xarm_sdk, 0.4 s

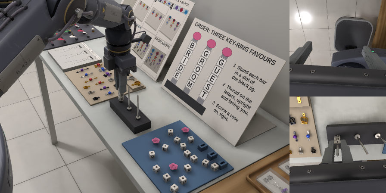R 523 141 80, 0 0 -100, 14 -99 0, 13. L 261 217 230, 0 0 -100, 0 -100 0, 110. Base. Camera 230 -654 615, 35 75 -56, 91 -42 0
right.set_servo_cartesian([523.3, 140.6, 79.8, 179.9, 0.1, 8.3])
right.set_gripper_position(103)
left.set_servo_cartesian([261.5, 217.4, 230.0, 180.0, 0.1, 0.0])
left.set_gripper_position(850)
base.move(0.0, 0.0, 0.0)

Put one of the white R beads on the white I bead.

right.set_servo_cartesian([523.8, 140.2, 79.0, 179.9, 0.0, 8.3])
right.set_gripper_position(219)
